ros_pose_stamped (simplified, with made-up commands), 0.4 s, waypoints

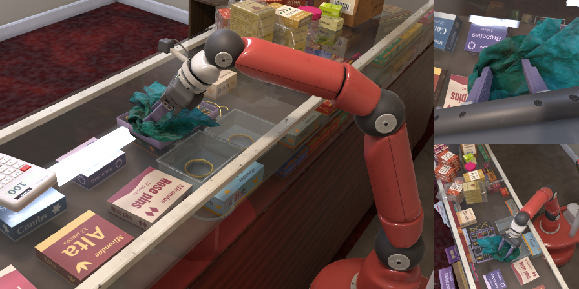R 573 299 937, 59 27 -76, 40 -92 -1, 50. Camera -65 990 1510, 46 -68 -57, -81 -59 4
pose: {position: {x: 0.5726, y: 0.2992, z: 0.9367}, orientation: {x: -0.918, y: -0.192, z: -0.338, w: 0.074}}
gripper: {position: 0.0502}

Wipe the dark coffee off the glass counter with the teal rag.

pose: {position: {x: 0.5397, y: 0.3278, z: 0.9346}, orientation: {x: -0.918, y: -0.193, z: -0.339, w: 0.075}}
